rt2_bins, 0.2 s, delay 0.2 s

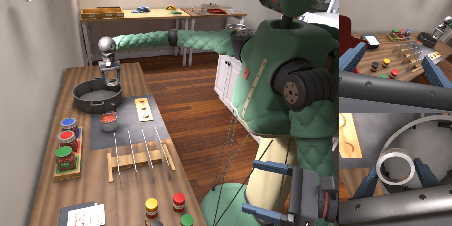R 772 -428 168, 0 0 -100, 97 26 0, 69. L 415 545 359, 79 -59 -18, -57 -81 14, 110. Base. Camera 671 856 784, -16 -82 -56, -98 17 2

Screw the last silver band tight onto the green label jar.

0 141 164 131 128 127 158 127 128 128 128 128 128 128 0 128 128 128
